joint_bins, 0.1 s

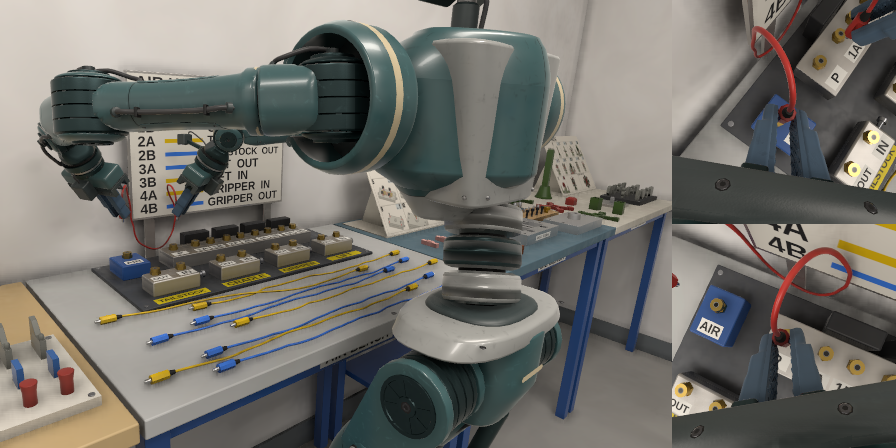R joints 81 -9 -94 48 69 -52 28, 620 143 136, 45 31 -84, 58 -81 1, 12. L joints 83 44 -95 56 124 -60 -64, 630 274 146, 25 -53 -81, -91 -42 0, 13. Torso joints 425. Base. Camera -397 653 408, 69 -68 -25, -69 -72 6

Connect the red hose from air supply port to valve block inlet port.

123 122 128 115 129 133 121 1 126 124 123 122 134 131 123 0 128 128 128 128
